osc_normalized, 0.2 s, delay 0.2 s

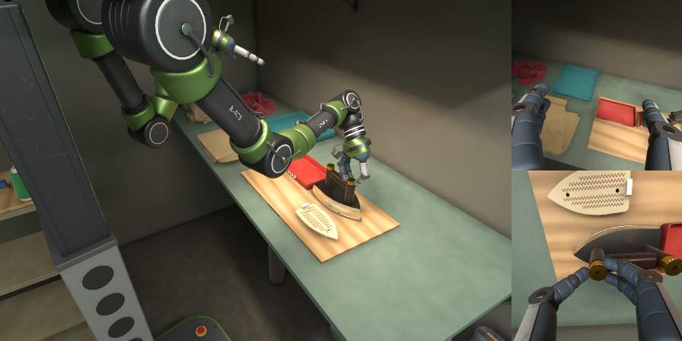R 629 -204 1042, 0 0 -100, 15 99 0, 18, tips 0 -18 145, 12 17 147, -12 17 146. L 550 223 1359, 82 0 -58, 0 -100 1, 126, tips 0 75 145, 12 -74 147, -12 -74 147. Base. Camera -109 -708 1646, 49 68 -55, 79 -61 -4

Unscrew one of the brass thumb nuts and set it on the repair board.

[0.003, 0.002, 0.002, 0.004, 0.004, 0.654, 0.97, 0.000, -0.021, 0.011, 0.000, 0.016, 0.008, 0.000, 0.019, 0.011, -0.003, -0.001, 0.001, 0.000, 0.000, 0.000, -1.00, 0.000, 0.000, 0.000, 0.000, 0.000, 0.000, 0.000, 0.000, 0.000, 0.000, 0.000, 0.000]
